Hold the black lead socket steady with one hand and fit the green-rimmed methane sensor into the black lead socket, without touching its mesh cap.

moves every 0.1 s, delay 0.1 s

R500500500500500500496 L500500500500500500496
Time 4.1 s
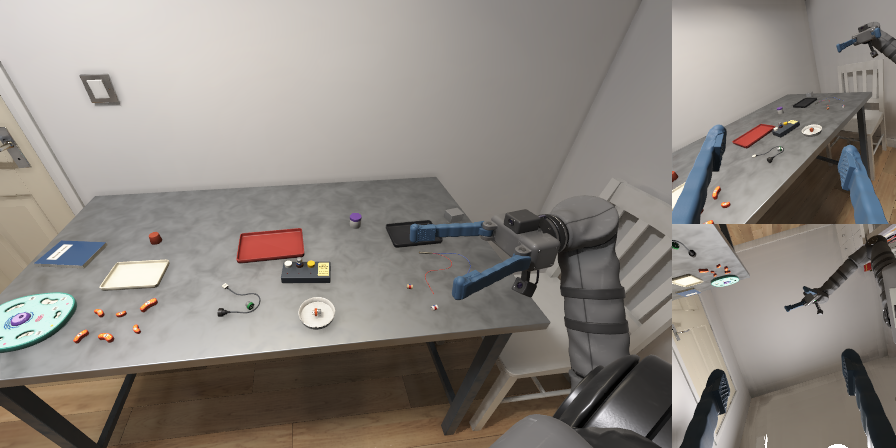C537 R533581337402507479520488403124e596633289 L397601293563507578569540440124e397633179

R495504502 L501502504
R488509505500500499485 L503506511500500501485
R476517511499501497500 L506511521498501502500
R464525516499503494478 L509515531496502505485
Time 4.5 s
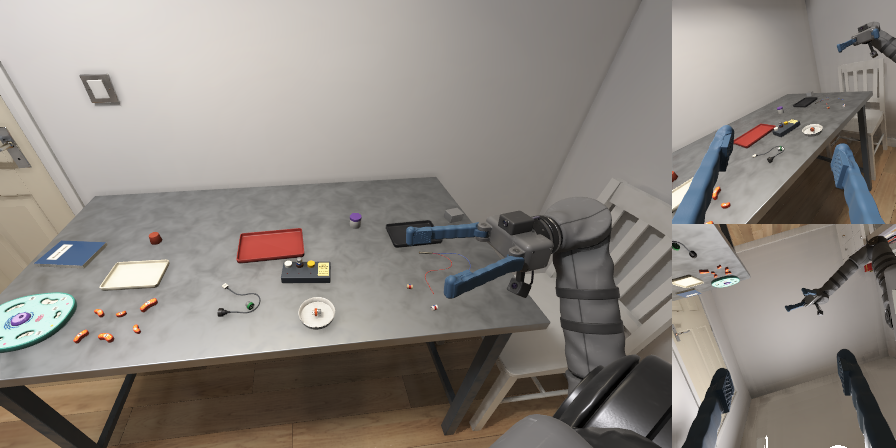C537 R529584339403508479520487403109e595634290 L398603296563508577569541440109e396633181

R454532521498506489500 L510518540493503508500
R446537525498508485482e488503513 L512521546491504512482
R442540527498510481500e486501519 L513523550489506514500
R440541528498512480481e484500523 L513523552488506515482
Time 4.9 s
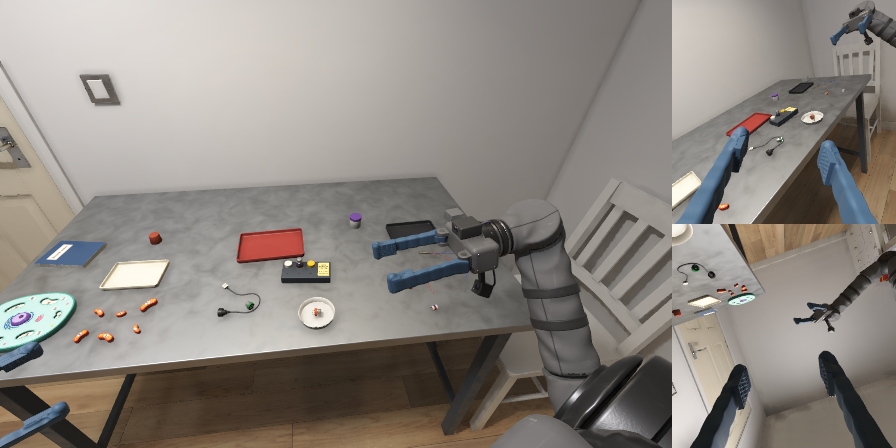C537 R509597348404525487509482402071e591635294 L403610313566525571559542431071e387630193

R440541529498513479500e483498526 L512522552488507516500
R440540529498513480484e481497529 L512522552488507516485
R440539529498513480500e477496532 L512522552488507516500
R440539528498514481490e472496534 L512522552488507516490
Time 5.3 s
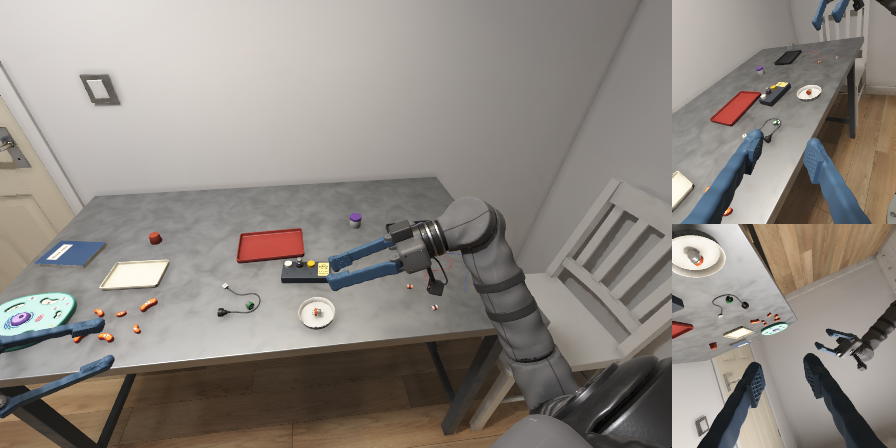C537 R491610356410544497493479403044e585634304 L407617329566543562546542422047e378622213

R441540528498515480500e466495535 L512522552488507516500
R440540528499516480500e467490538 L513523552487508516500
R441541528499516480500e472479546 L513524551487509516500
R442542528500517480500e475468552 L513526550486509517500
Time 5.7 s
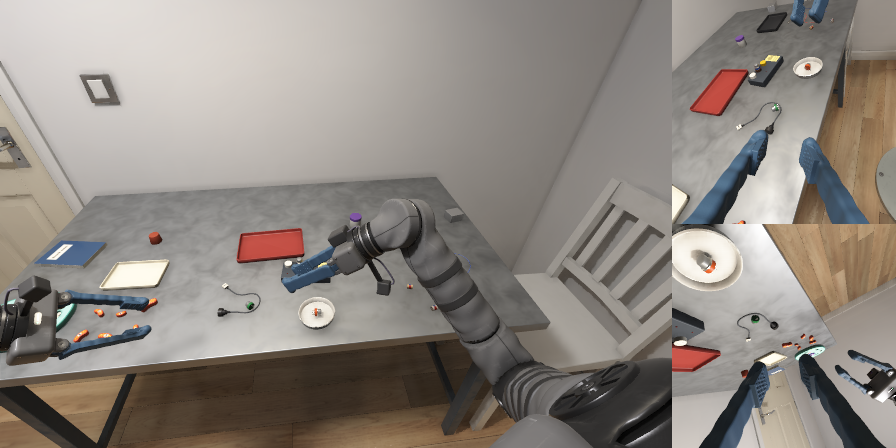C537 R468625367426567511469481407035e574630318 L412626348561565545528535411037e376611237

R445545528500519479500e471461556 L514529547485510518500
R448547528500520477500e460457556 L514532545484511519497
R454547526501520478500e455451553 L512534538485511518500
R462545522502519480500e455448547 L511534529487510515500
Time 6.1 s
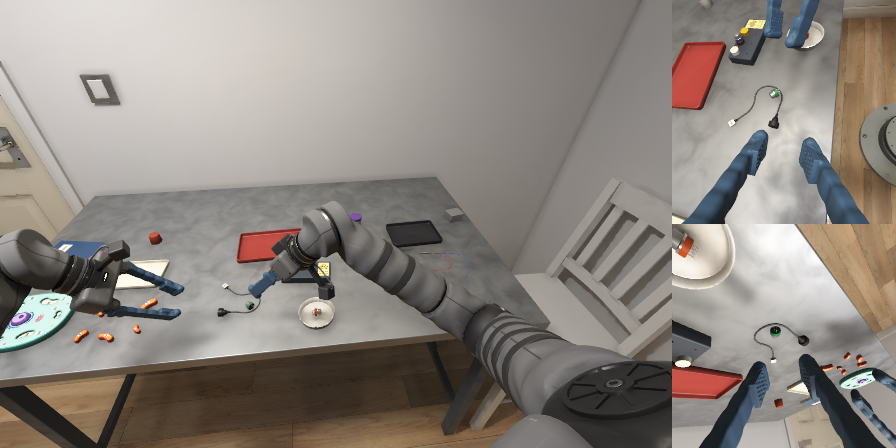C537 R452639374447582522449490415035e561616337 L416636362552581526512524404037e383597262

R474539518502515485500e465456535 L509530519490507511500
R485531513502510491500e476470521 L507524511494504507500
R493521508e488484510 L504516505
hold
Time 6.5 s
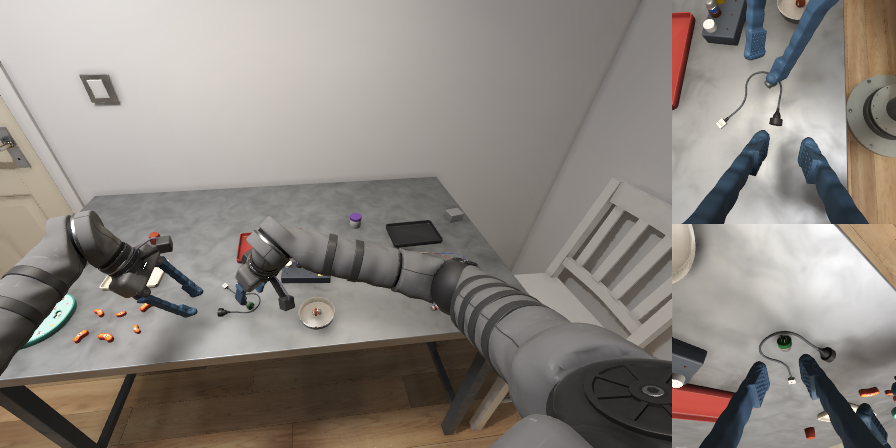C537 R445652379462587531436500423035e551604346 L419645367545588515503515401034e392591273

hold
R500500501500500500500
L500500500
hold
R499501500500500500490
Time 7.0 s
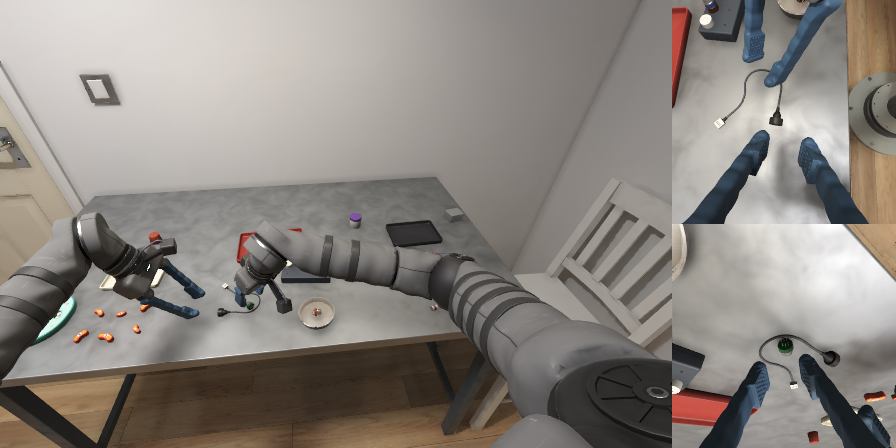C537 R445652380463587531436500423035e551604346 L419645367545588515503516401034e392591273

R498505499
R496510499500499500500e498499501
R495515499e497496502
R495516500e497494504
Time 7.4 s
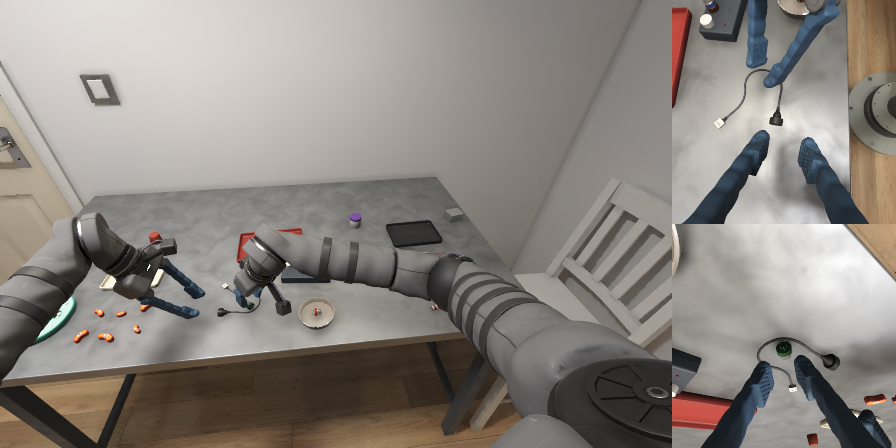C537 R443655380462587531437500422025e550603346 L419645367545588515503516401034e392591273

R496515500e497495503
R497512501e498496502
R498508501e499495503
R499505501e499495503
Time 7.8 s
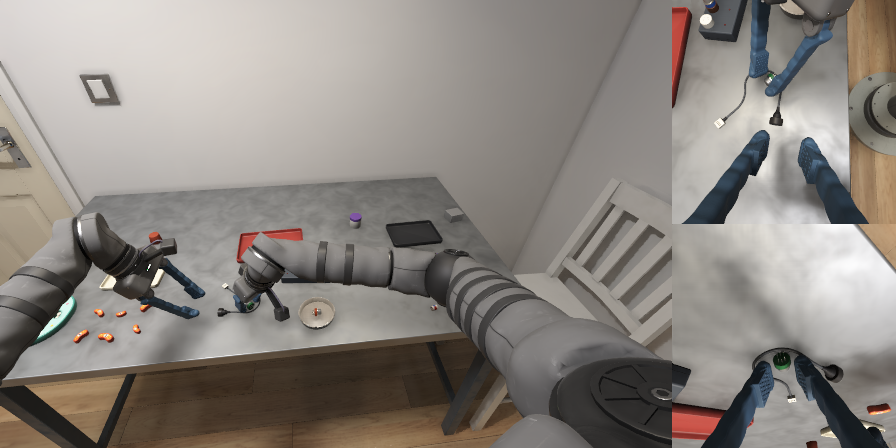C537 R442659380462587531437500422025e549602347 L419645367545588515503516401034e392591273

hold
hold
hold
R500500500500500500490
R500500500500500500490
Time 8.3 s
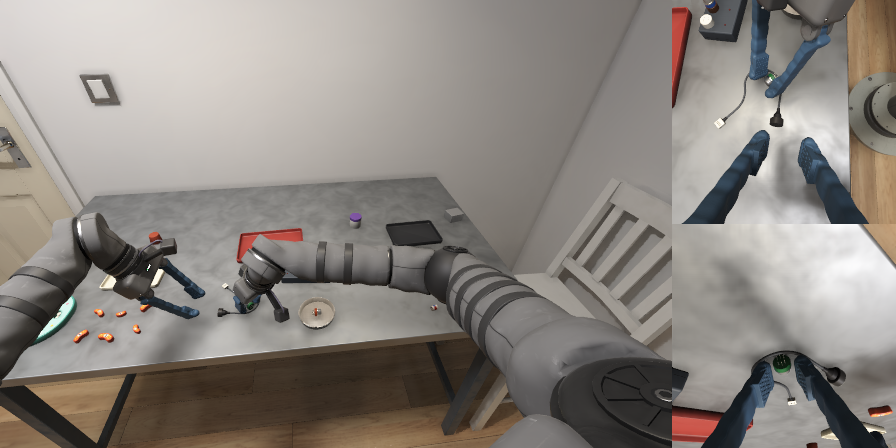C537 R442660380462587530437500422025e549601348 L419645367545588515503516401034e392591273

R500500500500500500490
hold
R500500500500500500491
R500500500500500500491
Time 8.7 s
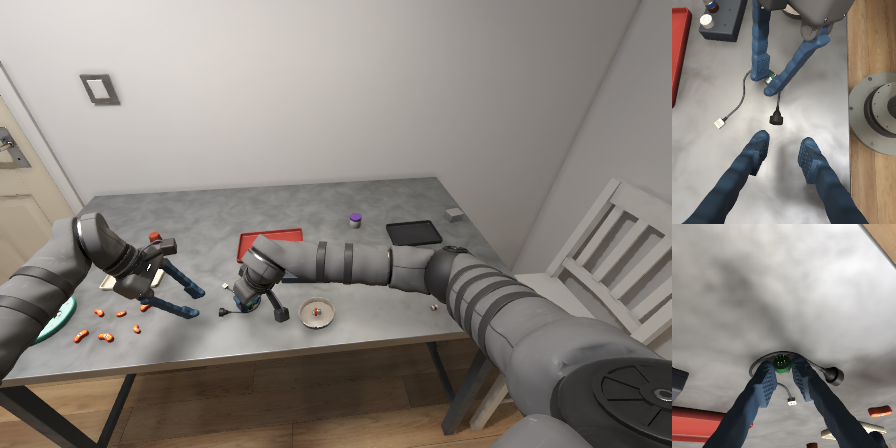C537 R442660380462587530437500422018e549601348 L419645367545588515503516401034e392591273

R500500500500500500491
hold
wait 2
R500493500e500491504
R500486499499501501500e502484508 L501501501
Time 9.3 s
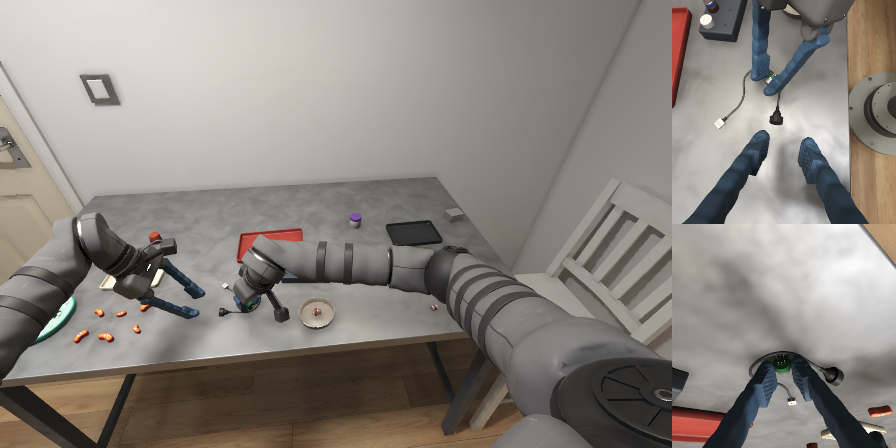C537 R442659380462588530437500422017e549600348 L419645367545588515503516401034e392591273

R500475498496505505500e508484507 L502501502
R500470496490512511500 L504502502
R500469495483519518500 L504501502
R500472493477525522500 L505501502
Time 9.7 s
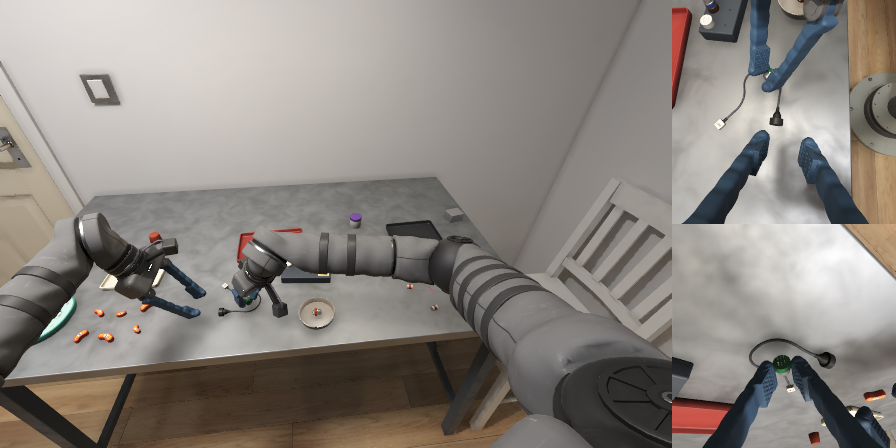C537 R442650379456586527429486431017e553597349 L420646368545588515503515401034e393591274

R500476494473528524500 L505501503
R500478493471529525500 L506501503
R500479493469528524500 L506501503
R500480493467527523500 L506501503
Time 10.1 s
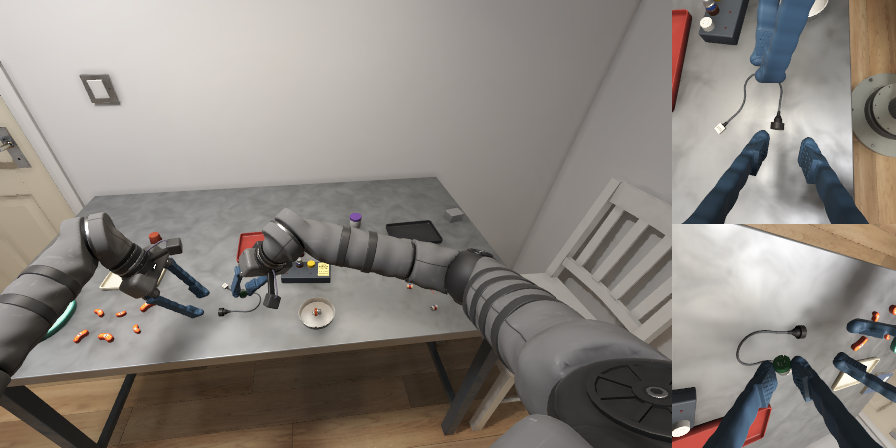C537 R442643376442580518421451463017e561605345 L421646368545588515503516401034e394591275

R500481493465525521500 L506501502
R500483492463524520500 L505501502
R500485491462522519500 L505501502
R500487491461521518500 L505501503
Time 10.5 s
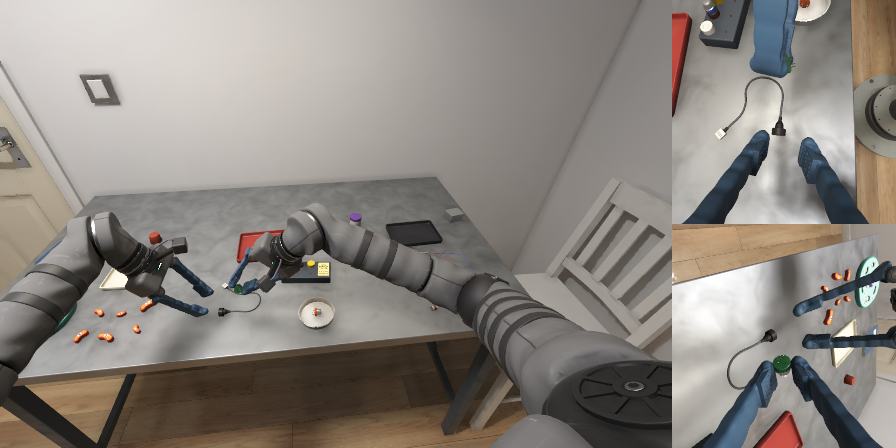C537 R442636374427568507433427512017e565613338 L423647369545588515503516401034e395591276

R501489491459520516500 L506501503
R501491490458518515500 L506500503
R501494490456516513500 L506501503
R501495490456514512500 L505501503
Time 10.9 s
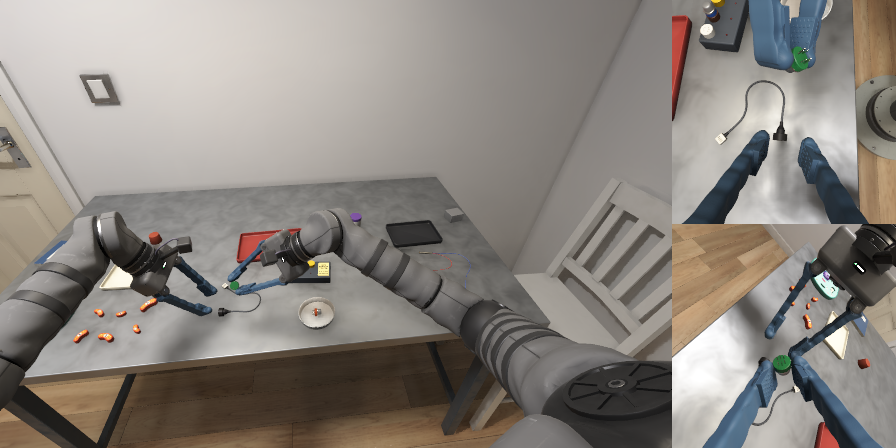C537 R442632370415552494458438566017e565622330 L425647370545588515503516401034e397591277

R501497490455513511500 L505502502
R502499490454511510500 L505502502
R502501490453509508500 L505503502500499500500
R502501490453507507500 L505504503
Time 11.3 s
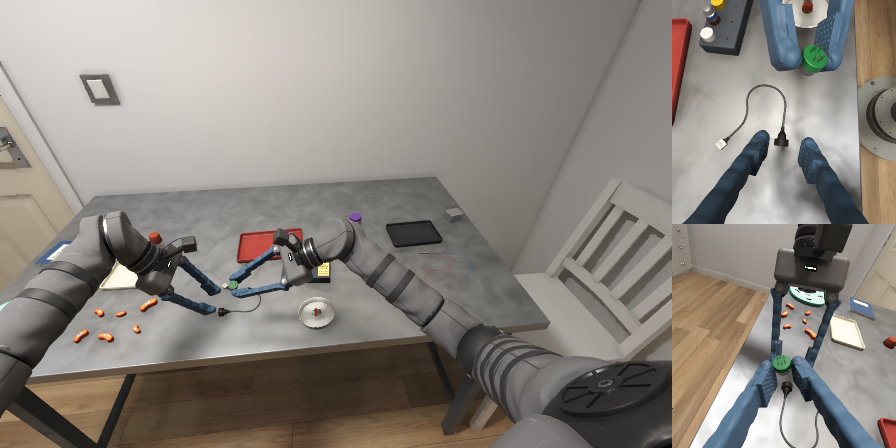C537 R443632367408534482474479594017e562629323 L427648371545588515504515401034e398591277

R502502489453504506500 L504504502
R502503489452502505500e484514484 L504504502
R502504489452500503500 L504505502
R502503490452498502500 L504505502
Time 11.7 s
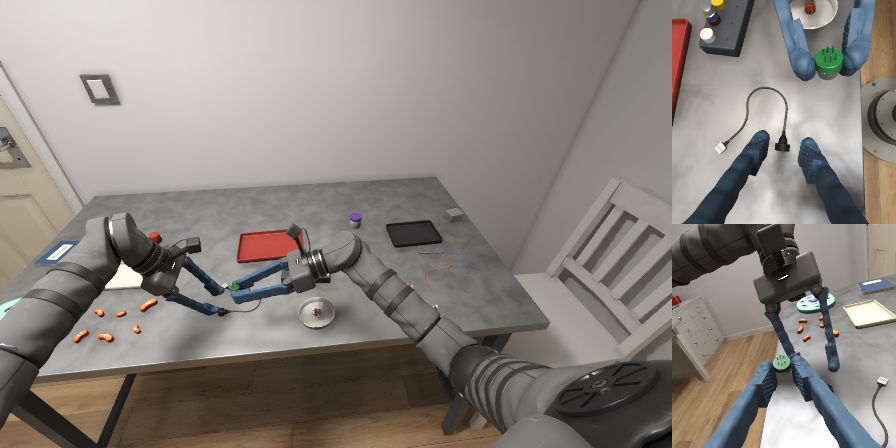C537 R444633364405518473478526594017e558634317 L428649372545588516504515401034e399592278

R502502490452496501500 L503505501
R502501490453494500500 L502505501
R502499490457493500500 L501505500
R503498491464492499500 L501505501
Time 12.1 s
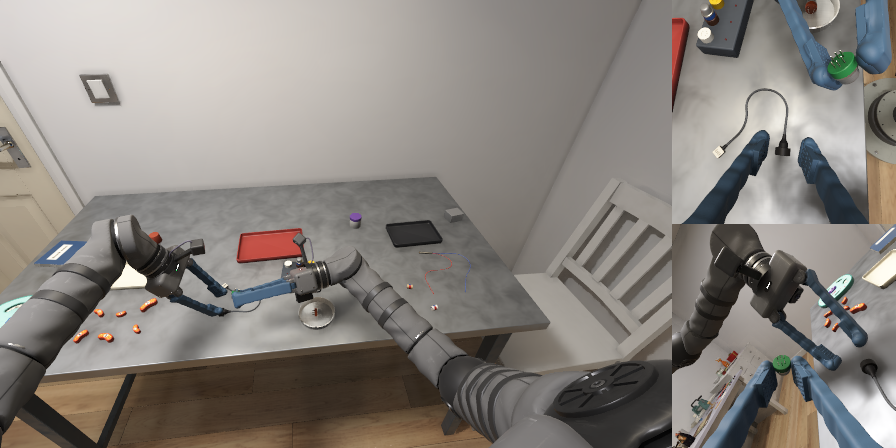C537 R444633360407496463473576559017e553636316 L429651372545588516504515401034e400592278

R503496492473493499500 L501504500
R502495492481495499500e494503496 L501503500
R501496494489497499500
hold
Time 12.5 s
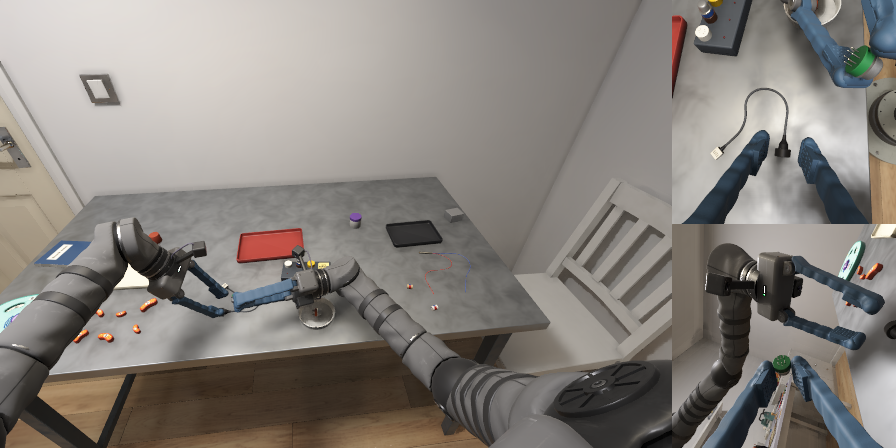C537 R445632357410487459471589535017e551636315 L430652372545588516504516401034e401593278

hold
hold
L502508501500498500493
L505515503500496500500
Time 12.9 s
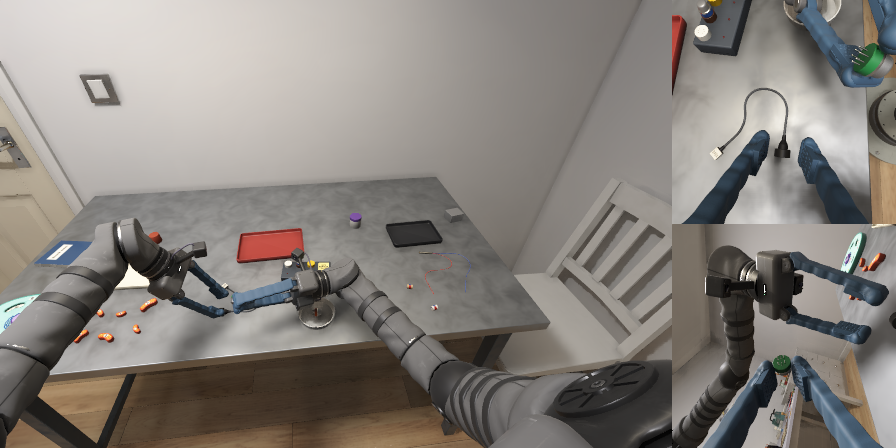C537 R445632357410486459471590533017e551636315 L430652372545588516504516401034e401593278

L506520503500496500500
L505518503
L503513502
L502509501
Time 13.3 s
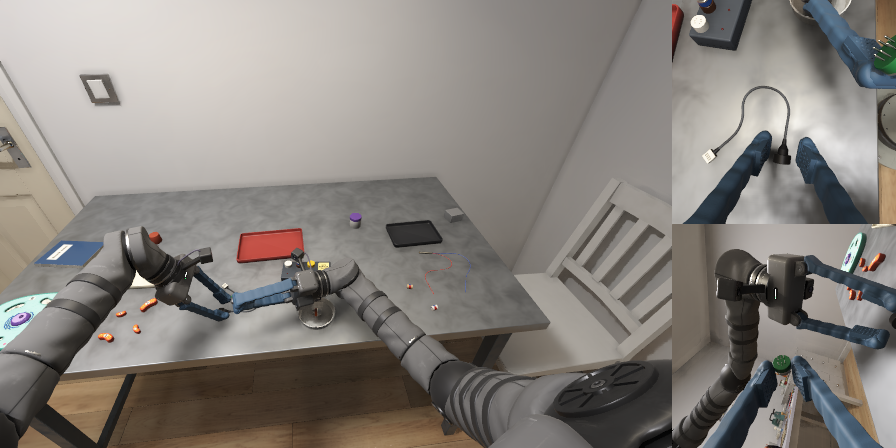C537 R445632357410486459471590533017e551636315 L432659373544588517508515402027e403596278

hold
hold
hold
L500500500500500500473
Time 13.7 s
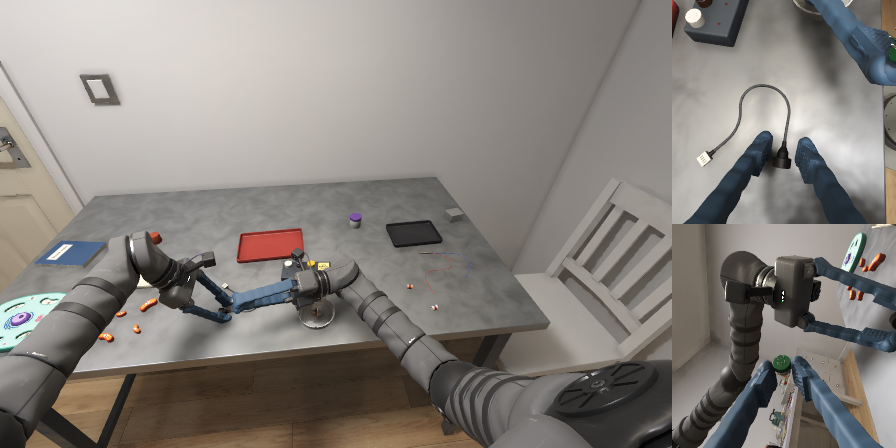C537 R445632357410486459471590533017e551636315 L432660373544588518508516402027e404596279

hold
hold
hold
hold
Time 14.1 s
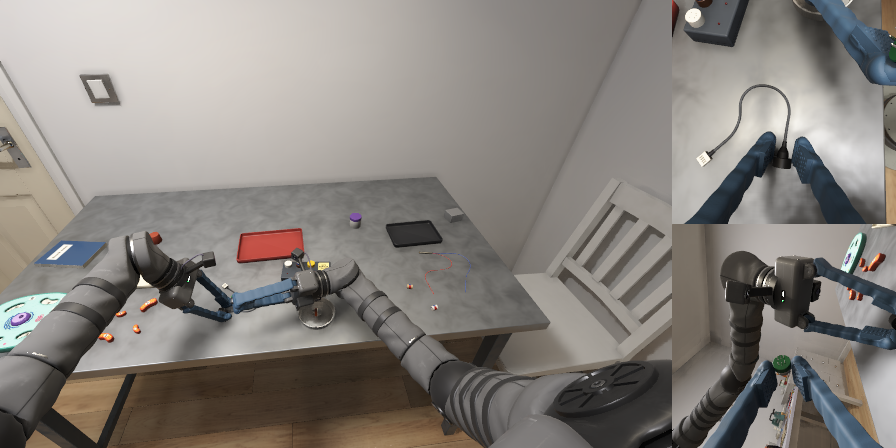C537 R445632357410486459471590533017e551636315 L432660373544588517508515402019e404596278

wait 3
L500493500e500501499
L500485500500499499500
L501475501498493495500
L501469502496485489500
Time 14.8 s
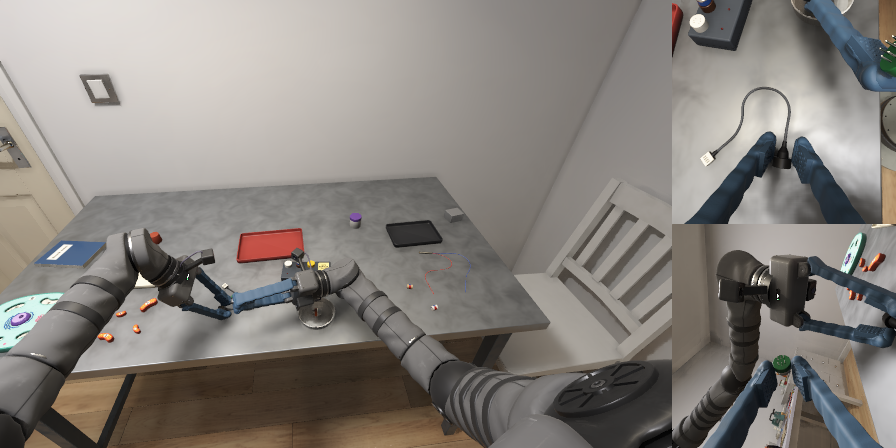C537 R445632357410486459471590533017e551636315 L432654373546587519513514402019e403596278

L501467503493475481500
L502468503490469475500
L501471504487466471500
L502473505485467468500
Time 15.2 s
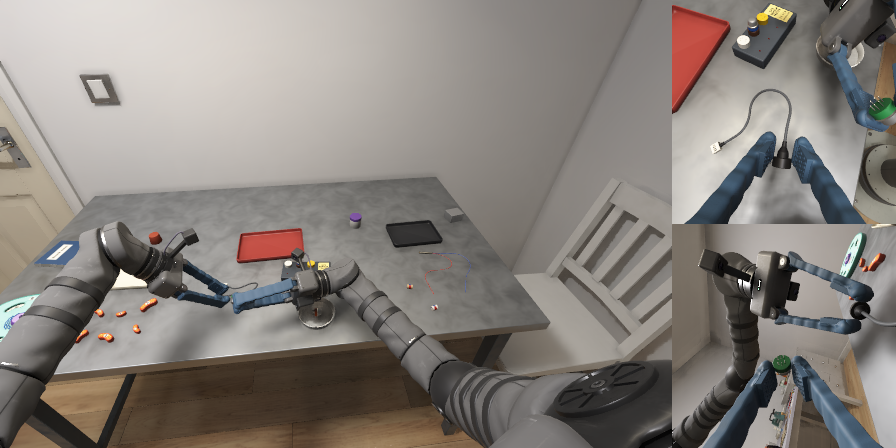C537 R445632357410486459471590533017e551636315 L433645374559576527544498410019e399599274

L502474505484468467500
R499500500 L501476505482470466500e506522489
R493500502 L501476505481473465500
R486500504500500501500 L501477505480476464500
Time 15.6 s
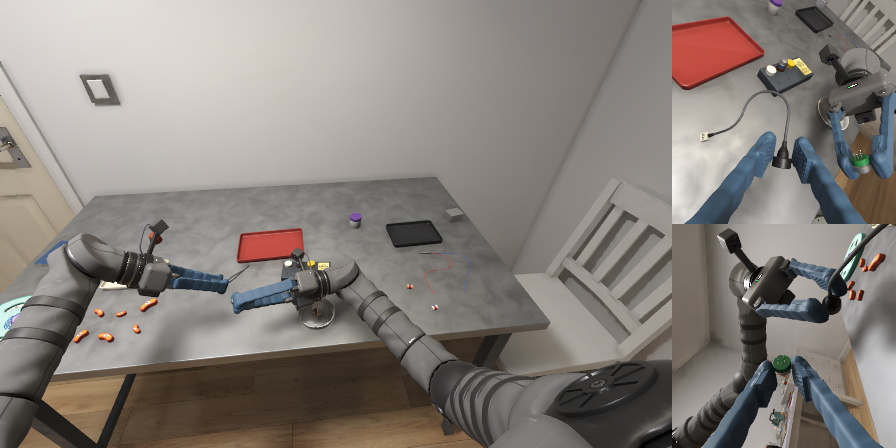C537 R445632357410486459471590533017e551636315 L433636376574556537564459435019e400606270

R473499507500499502500 L501478505481479467500
R464499509 L501480504482483471500
R465500508 L501481503486489478500
R472500507500500501500 L500483503491493485500
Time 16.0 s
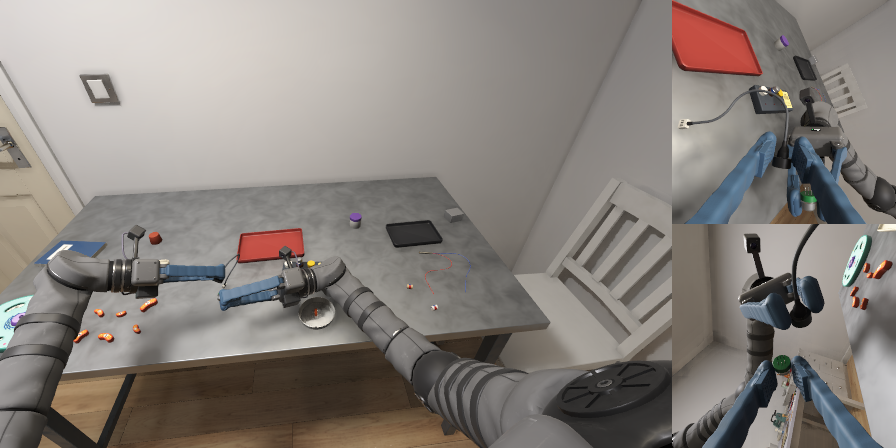C537 R433631360411484458469589533017e541633319 L433628378582536544553424463019e402610269

R484500504 L500488502496497492500
hold
hold
hold
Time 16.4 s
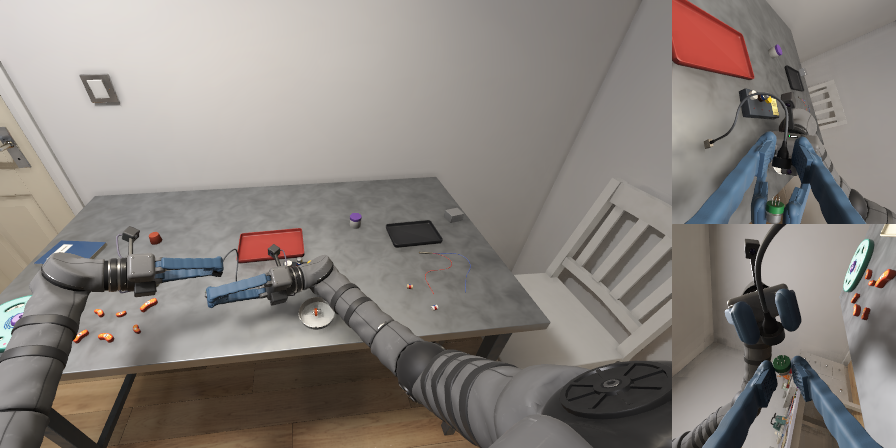C537 R431631360411484458468589533017e537632321 L433626378583533545550421465019e403610269

hold
hold
hold
hold
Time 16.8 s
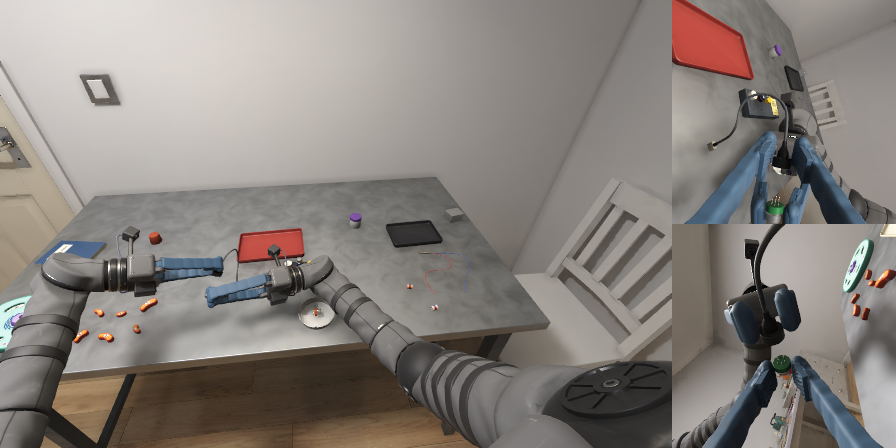C537 R431631360411484458468589533017e537632321 L433626378583533545550421465019e403610269

hold
hold
hold
hold
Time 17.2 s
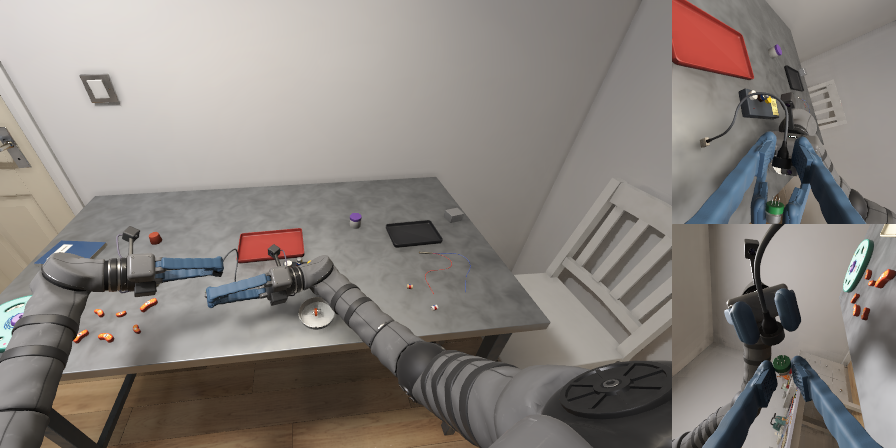C537 R431631360411484458468589533017e537632321 L433626378583533545550421465019e403610269

hold
hold
hold
hold
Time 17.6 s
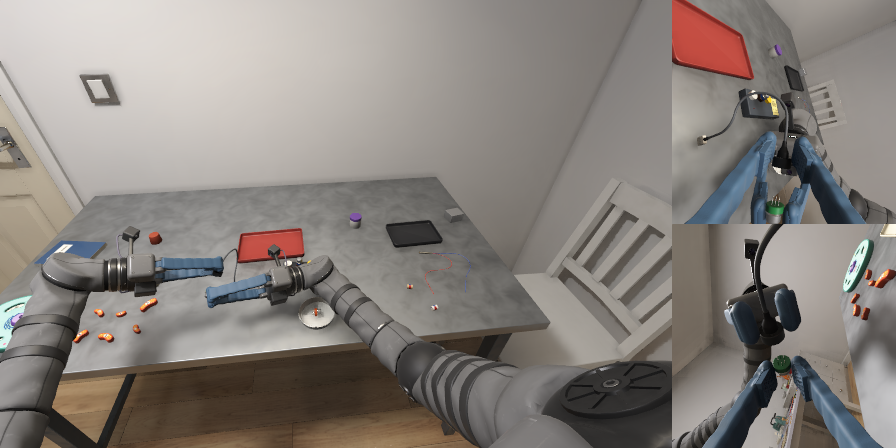C537 R431631360411484458468589533017e537632321 L433626378583533545550421465019e403610269

hold
hold
hold
R501498507500502497500
R501495513500503495500
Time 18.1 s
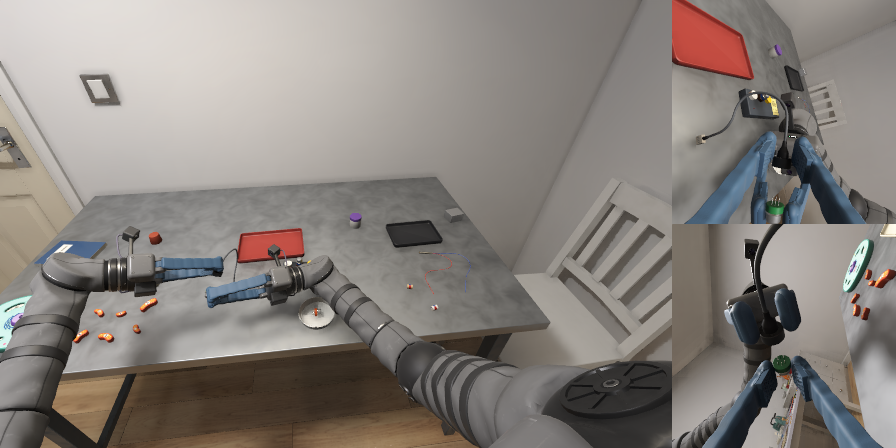C537 R431631360411484458468589533017e537632321 L433626378583533545550421465019e403610269

R502494516500503495500
R502495514500502497500
R502496509
R501497506
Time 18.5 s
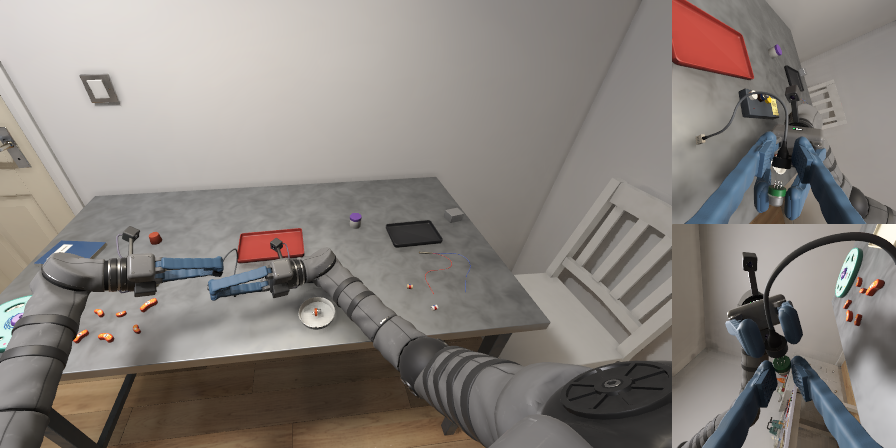C537 R431630366409488461474590534017e538630323 L433626378583533545550421465019e403610269

R500498505
R500499504
R501499504
R501499504
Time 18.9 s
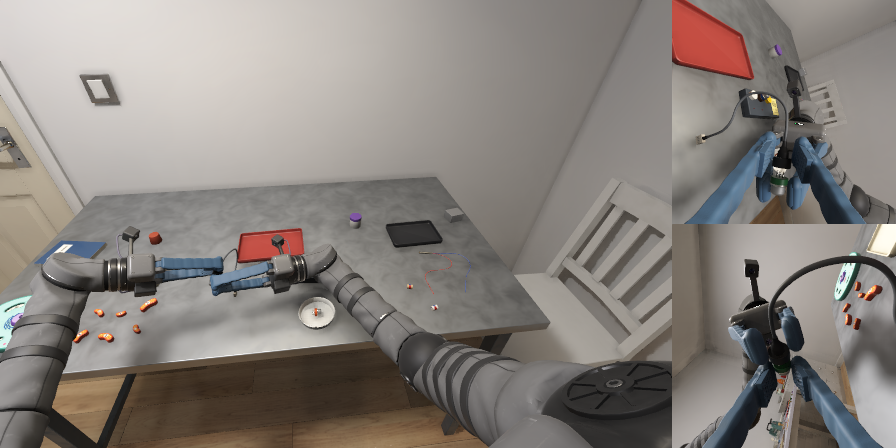C537 R431629367409488461474591534017e538629324 L433626378583533545550421465019e403610269

R501498505
R501498505
hold
L501500499499500500500
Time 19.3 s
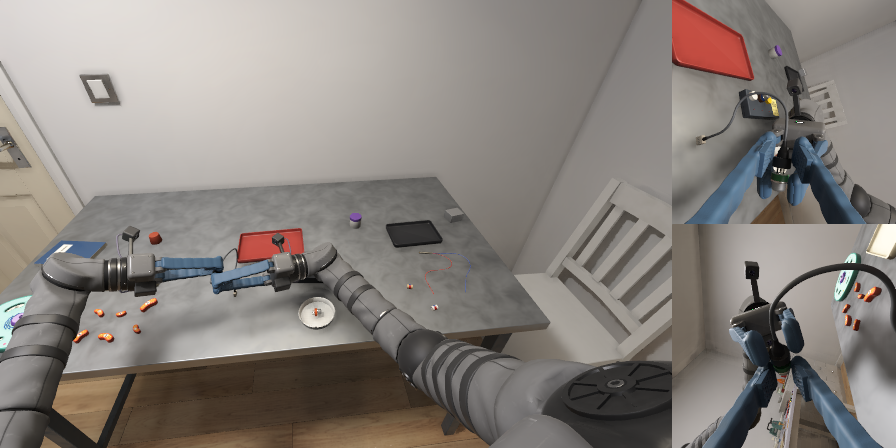C537 R432629368409488460474591533017e538628325 L433626378583533545550421465019e403610269

R500499503
hold
hold
hold
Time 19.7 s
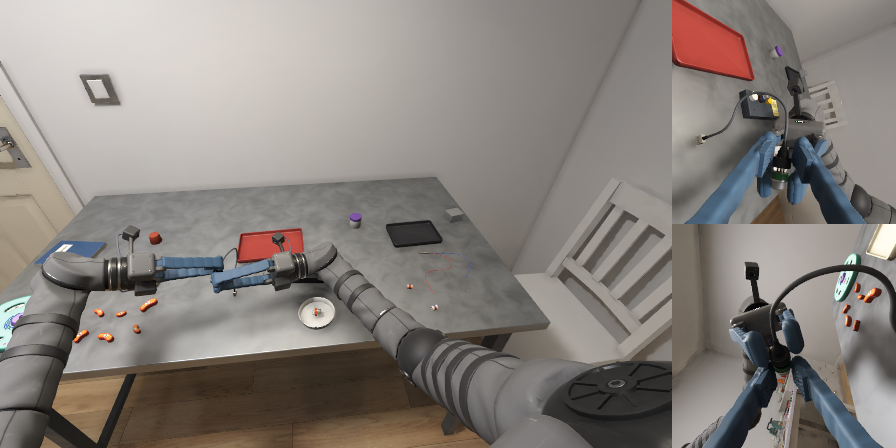C537 R432629368409488460474591534017e538628325 L433626379583533545551421466019e403610269

R501499504500501500500
R501498507
R502497510
R502496512
R503496513500502500500
R503496513
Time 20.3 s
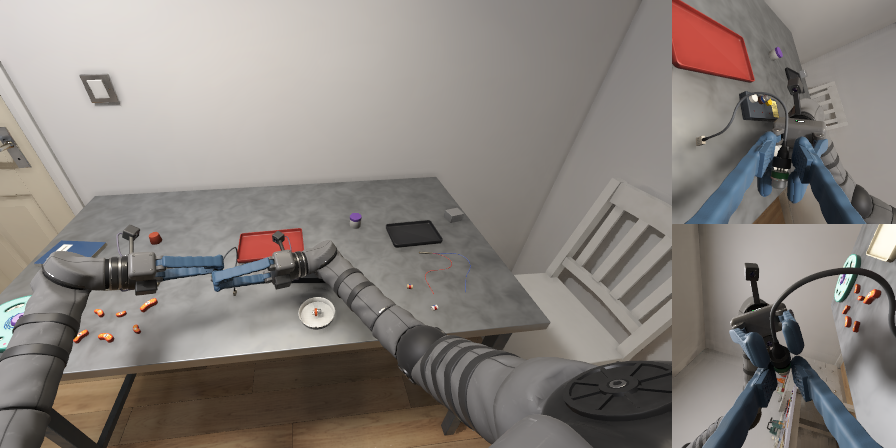C537 R432628370409488460474591533017e537627327 L433625379582533546551421465019e403610269

hold
L500502495
R501499504
R500501499
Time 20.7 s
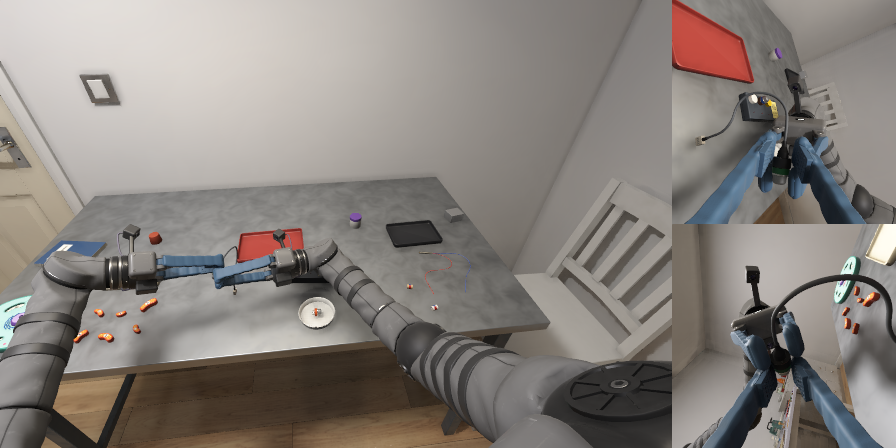C537 R432628370409489460474590534017e537627327 L433625379582533546551421465019e403609269

R499502496
R499502495
hold
hold
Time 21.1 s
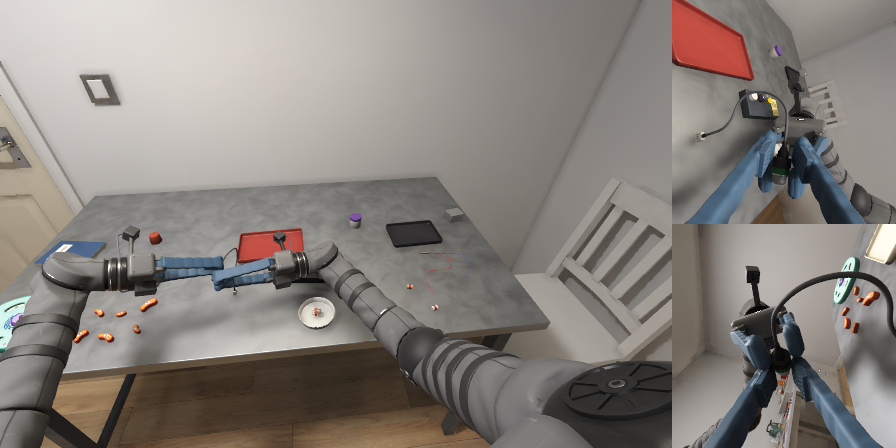C537 R432628369408488462474591534017e538628325 L433626378583533545550421466019e403610269

hold
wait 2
R500500501500500500528
hold
hold
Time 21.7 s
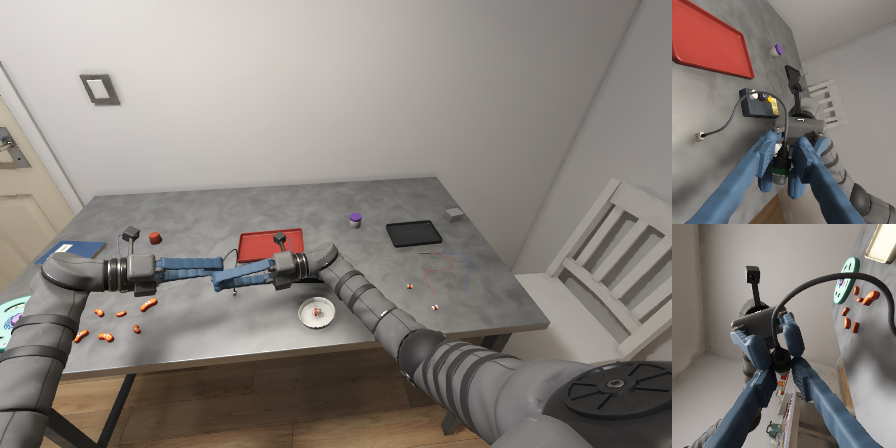C537 R432628369408488462474591534017e538628325 L433626378583533545550421466019e403610269

hold
hold
hold
R501500500500500500508
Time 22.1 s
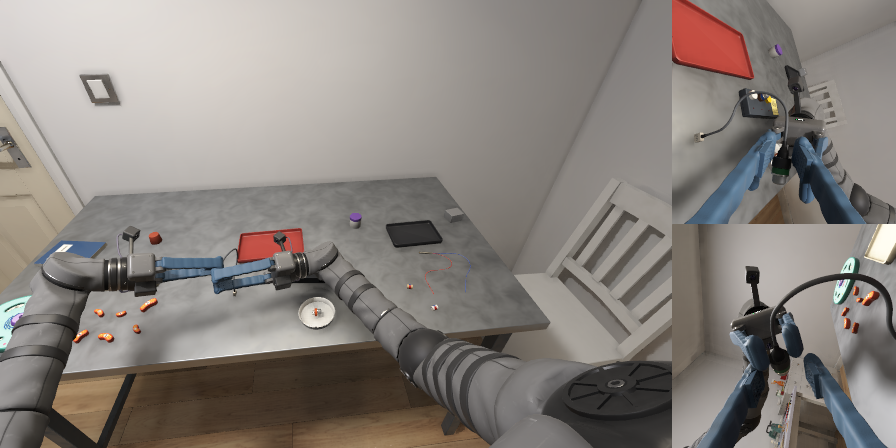C537 R432628369408488462474591534050e538628325 L434626378583533545550421466019e403610269

R509500501
R520499502500500500516e512503497 L500502500
R536494507 L500506500502501503500
R547488511500500500507 L500512501505503507500
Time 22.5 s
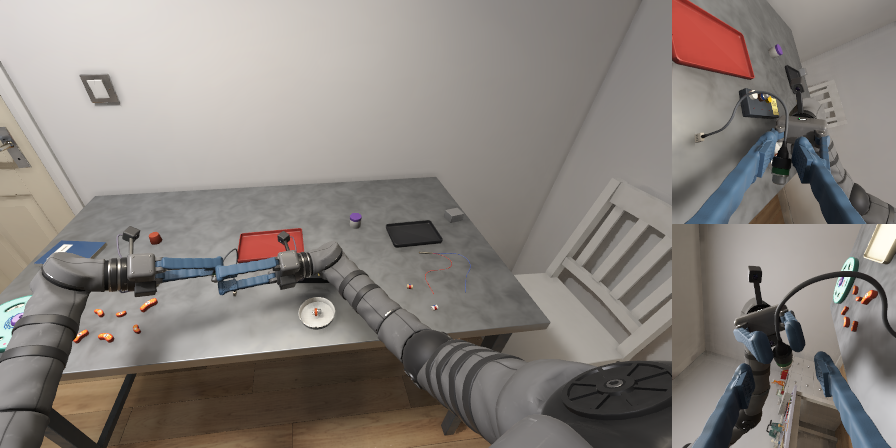C537 R440627370408488462475591534074e542629324 L434627378583534545551422464019e403610269

R552482514 L499516503509507515500
R550479515 L499517505513511521500
R540482512 L498519508517516528500
R530487509 L498522509520520533500
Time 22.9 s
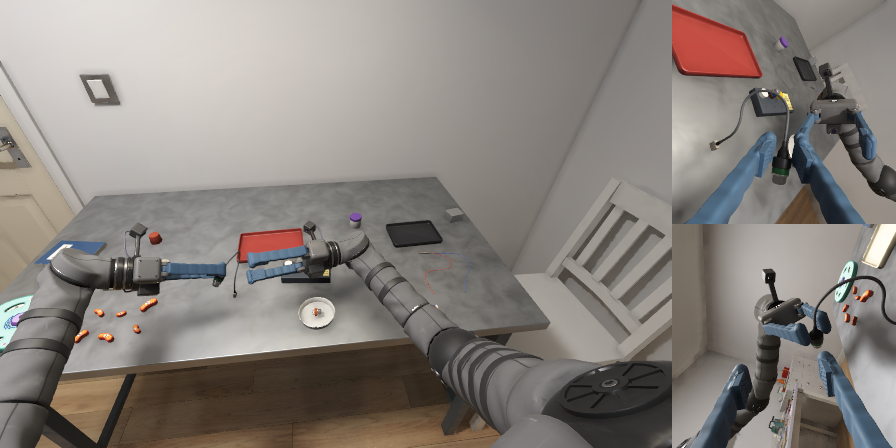C537 R454622375408489462475591534075e554628326 L433632380579545541561439449019e402605272

R517493505 L497523509520524535500
L497523507520526535500
L496523502518529534500e510475519
L496524497517531533500
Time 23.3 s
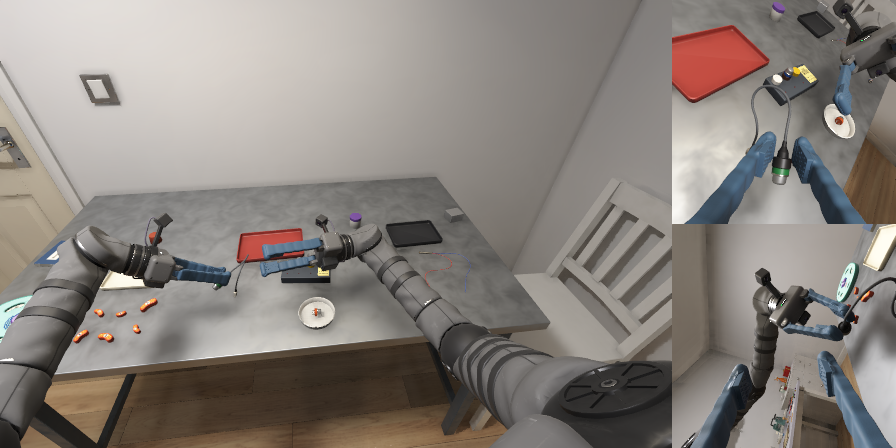C537 R459620376408488462474591534075e557627327 L432641382566569531555485418019e403595279

L498525491515534532500
L498526486513534531500
L499527483510531525500
L500528481507525519500
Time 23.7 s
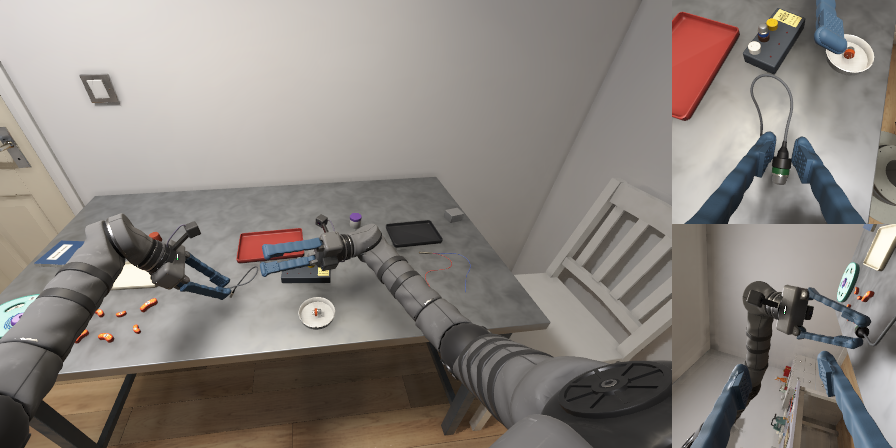C537 R459620376408488462474591534075e557627327 L432649378550584522524511403019e405593281

L500529484504516511500
L501527488
L501520493
L500514497
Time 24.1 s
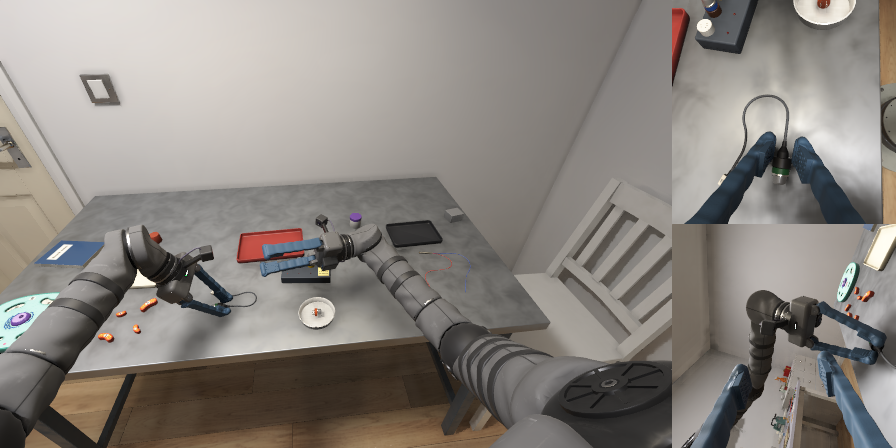C537 R459620376408488462474591534075e557627327 L432659373545587518508516402019e404596278

hold
L500503500
hold
hold
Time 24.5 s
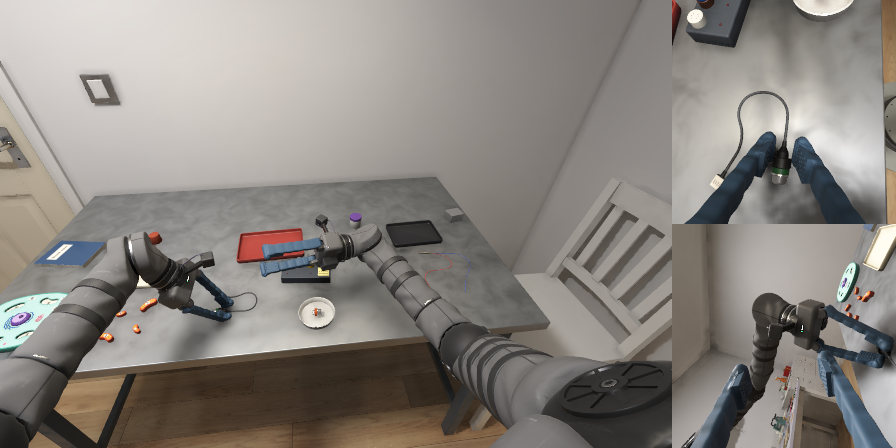C537 R459620376408488462474591534075e557627327 L432660373545587518509516402019e404597278

hold
L500500500500500500521
hold
hold
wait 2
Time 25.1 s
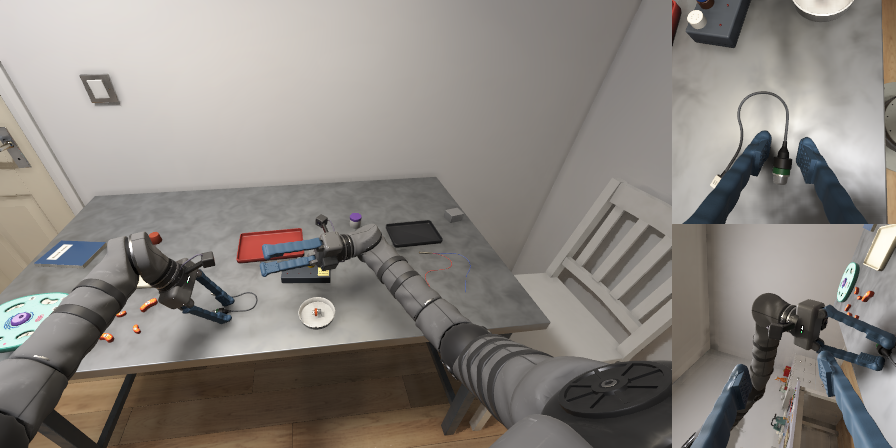C537 R459620376408488462474591534075e557627327 L432659374545587518508516402040e404597278

hold
L500500499
L498495498
L496486498499500500535
L493473497
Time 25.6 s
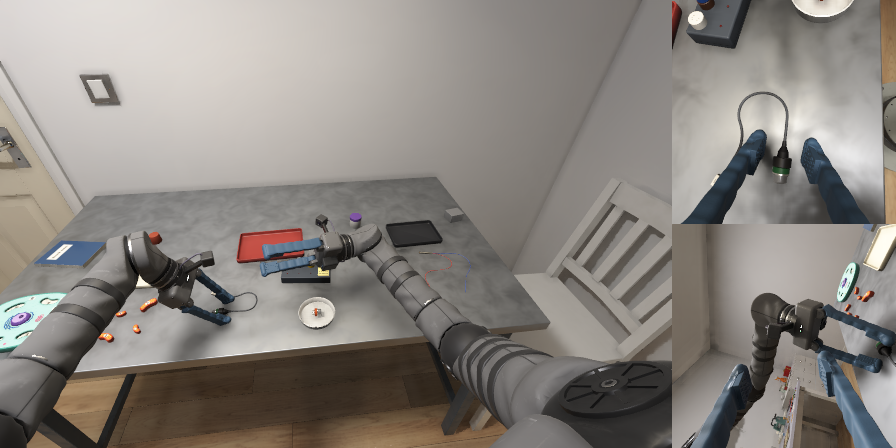C537 R459620376408488462474591534075e557627327 L431658373545588518509516402041e403597278

L491461497
L489452495500500500500e481485496
L488447495e481482497
L489452495
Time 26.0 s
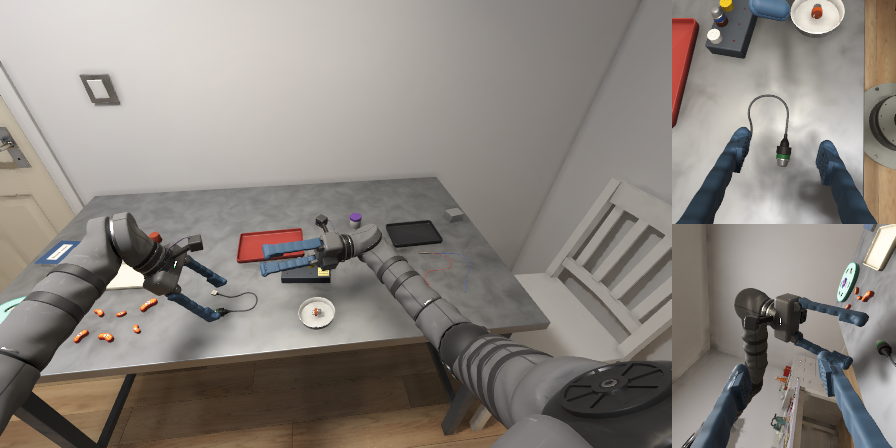C537 R459620376408488462474591534075e557627327 L428643372545588518509516402075e397592277

L491463496
L495478498
hold
hold
